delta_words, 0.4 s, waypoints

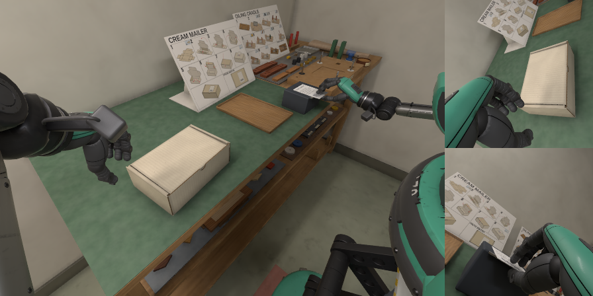R 381 396 780, -59 54 60, -38 -84 39, 9, tips 15 34 125, 21 57 126, 4 59 125, -12 54 122, -28 56 110. L -185 270 268, -1 100 9, -6 9 -99, 36, tips 15 -21 124, 21 -72 125, 4 -73 125, -12 -74 122, -28 -75 109. Base. Camera 477, -1 65 76, 100 1 0

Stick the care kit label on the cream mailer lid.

R right 0 close 9t500503500i500495500m500492500r500497500l500496500 L right 0 tipaway 0 open 1t500501501i500500500m500501500r500500500l500500500 B500500500
